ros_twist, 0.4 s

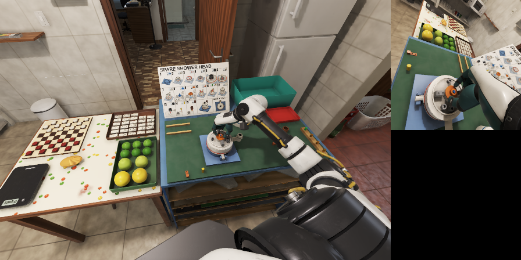R 445 -390 124, 0 2 -100, 76 65 2, 16, tips 15 25 124, 15 67 125, 7 44 67, -10 41 59, -22 41 54. Base. Camera 61 -44 701, 59 -33 -73, -48 -87 0

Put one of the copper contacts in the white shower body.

twist: {linear: {x: -0.007, y: 0.024, z: 0.064}, angular: {x: 0.00, y: 0.00, z: 0.02}}
gripper: {position: 0.015}
thumb: {thumb_x: 0.000, thumb_y: 0.000, thumb_z: 0.000}
index: {index_x: 0.000, index_y: 0.000, index_z: 0.000}
middle: {middle_x: -0.002, middle_y: 0.000, middle_z: 0.000}
ring: {ring_x: 0.000, ring_y: -0.002, ring_z: 0.012}
little: {little_x: 0.000, little_y: -0.002, little_z: 0.008}
cmd_vel: {linear: {x: 0.000, y: 0.000}, angular: {z: 0.000}}
